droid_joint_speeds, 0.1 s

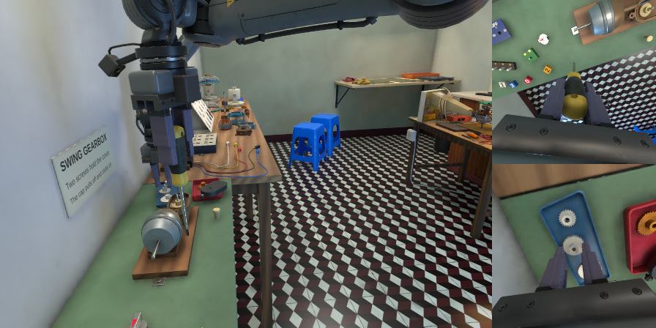R joints 35 19 -82 55 -46 -31 15, 388 -153 43, 0 0 -100, -100 -5 0, 26. L joints -26 25 -25 128 67 -101 120, 230 266 270, -1 0 -100, -46 -89 0, 30. Torso joints 728. Base. Camera 120 704 409, 1 -94 -35, -100 1 -4

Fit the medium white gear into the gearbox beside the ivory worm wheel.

[0.00, -0.10, -0.01, -0.19, 0.06, 0.06, -0.08, 0.72, 0.01, 0.00, 0.00, 0.00, 0.00, 0.00, 0.00, 1.00, 0.000, 0.000, 0.000, 0.00]
